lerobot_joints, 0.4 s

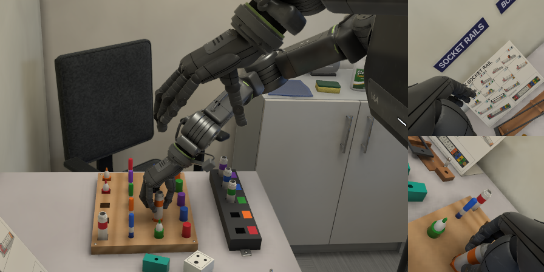R joints 47 40 -75 93 29 -52 51, 549 -143 61, 0 0 -100, 97 23 0, 15, tips 12 23 105, 20 50 106, 6 52 105, -8 34 54, -18 33 49. L joints -24 132 34 107 101 -54 46, 529 266 465, 0 0 -100, -100 0 0, 81, tips 13 10 103, 18 -89 104, 3 -90 105, -11 -90 102, -24 -88 86. Torso joints 816. Base. Camera 621 836 720, -15 -89 -43, -99 13 7
{"right_j1.pos": 47.5, "right_j2.pos": 39.9, "right_j3.pos": -74.5, "right_j4.pos": 93.2, "right_j5.pos": 28.7, "right_j6.pos": -52.1, "right_j7.pos": 50.9, "right_grip.pos": 19, "right_thumb_x.pos": 12.2, "right_thumb_y.pos": 23.1, "right_thumb_z.pos": 104.7, "right_index_x.pos": 20.3, "right_index_y.pos": 50.0, "right_index_z.pos": 106.0, "right_middle_x.pos": 5.6, "right_middle_y.pos": 51.6, "right_middle_z.pos": 105.4, "right_ring_x.pos": -8.1, "right_ring_y.pos": 34.3, "right_ring_z.pos": 54.3, "right_little_x.pos": -17.7, "right_little_y.pos": 33.0, "right_little_z.pos": 49.2, "left_j1.pos": -23.7, "left_j2.pos": 131.5, "left_j3.pos": 34.1, "left_j4.pos": 107.3, "left_j5.pos": 101.2, "left_j6.pos": -53.9, "left_j7.pos": 45.7, "left_grip.pos": 100, "left_thumb_x.pos": 12.6, "left_thumb_y.pos": 10.3, "left_thumb_z.pos": 103.3, "left_index_x.pos": 17.8, "left_index_y.pos": -89.0, "left_index_z.pos": 104.3, "left_middle_x.pos": 3.4, "left_middle_y.pos": -89.5, "left_middle_z.pos": 105.2, "left_ring_x.pos": -10.6, "left_ring_y.pos": -90.1, "left_ring_z.pos": 102.1, "left_little_x.pos": -23.7, "left_little_y.pos": -87.9, "left_little_z.pos": 85.7, "t1.pos": 815.8, "forward.pos": 0.0, "left.pos": 0.0, "turn_left.pos": 0.0}

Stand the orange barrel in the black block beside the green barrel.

{"right_j1.pos": 48.6, "right_j2.pos": 46.9, "right_j3.pos": -74.2, "right_j4.pos": 109.4, "right_j5.pos": 28.7, "right_j6.pos": -60.8, "right_j7.pos": 56.0, "right_grip.pos": 1, "right_thumb_x.pos": 12.5, "right_thumb_y.pos": 27.2, "right_thumb_z.pos": 104.0, "right_index_x.pos": 19.6, "right_index_y.pos": 48.1, "right_index_z.pos": 105.3, "right_middle_x.pos": 5.5, "right_middle_y.pos": 50.4, "right_middle_z.pos": 105.0, "right_ring_x.pos": -8.1, "right_ring_y.pos": 34.3, "right_ring_z.pos": 52.8, "right_little_x.pos": -17.5, "right_little_y.pos": 33.0, "right_little_z.pos": 48.1, "left_j1.pos": -23.5, "left_j2.pos": 131.5, "left_j3.pos": 34.1, "left_j4.pos": 107.5, "left_j5.pos": 101.1, "left_j6.pos": -53.9, "left_j7.pos": 45.8, "left_grip.pos": 100, "left_thumb_x.pos": 12.6, "left_thumb_y.pos": 10.3, "left_thumb_z.pos": 103.3, "left_index_x.pos": 17.8, "left_index_y.pos": -89.0, "left_index_z.pos": 104.3, "left_middle_x.pos": 3.4, "left_middle_y.pos": -89.5, "left_middle_z.pos": 105.2, "left_ring_x.pos": -10.6, "left_ring_y.pos": -90.1, "left_ring_z.pos": 102.1, "left_little_x.pos": -23.7, "left_little_y.pos": -87.9, "left_little_z.pos": 85.7, "t1.pos": 815.8, "forward.pos": 0.0, "left.pos": 0.1, "turn_left.pos": 0.0}
